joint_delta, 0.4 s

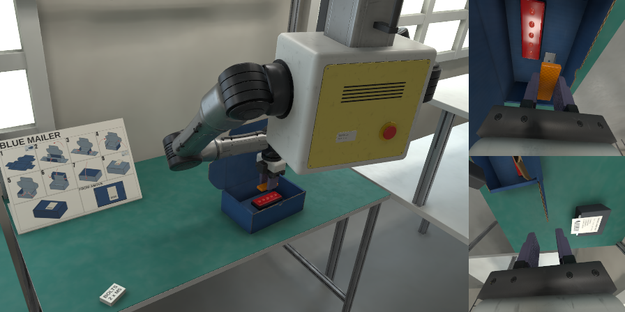R joints 91 36 -118 102 85 -63 -40, 500 -176 1069, 0 0 -100, 95 30 0, 31. L joints 42 16 -86 101 44 -90 10, 343 -15 931, -1 0 -100, -96 -28 1, 27. Torso joints 542. Base. Camera -767 589 1733, 80 -34 -49, -35 -93 7

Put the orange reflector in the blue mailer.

R499499501500500501501500 L503406503408492498507494 B500500500
